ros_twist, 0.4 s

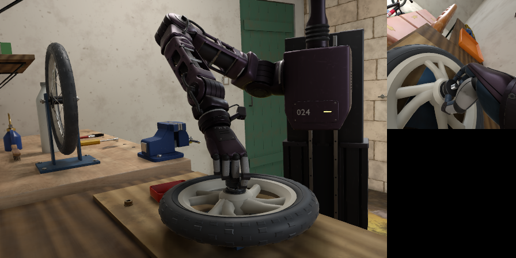R 503 -94 91, 0 0 -100, 69 72 -1, 19, tips 13 18 91, 14 60 91, 5 38 55, -8 35 48, -18 34 43. Base. Camera 1036 119 278, -87 -48 -12, -48 88 -6

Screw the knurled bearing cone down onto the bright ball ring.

twist: {linear: {x: -0.002, y: -0.002, z: -0.003}, angular: {x: 0.00, y: 0.01, z: -1.21}}
gripper: {position: 0.004}
thumb: {thumb_x: -0.001, thumb_y: -0.008, thumb_z: 0.003}
index: {index_x: 0.000, index_y: 0.008, index_z: 0.004}
middle: {middle_x: 0.000, middle_y: -0.003, middle_z: -0.001}
ring: {ring_x: 0.000, ring_y: 0.002, ring_z: -0.003}
little: {little_x: 0.000, little_y: 0.000, little_z: 0.000}
cmd_vel: {linear: {x: 0.000, y: 0.000}, angular: {z: 0.000}}
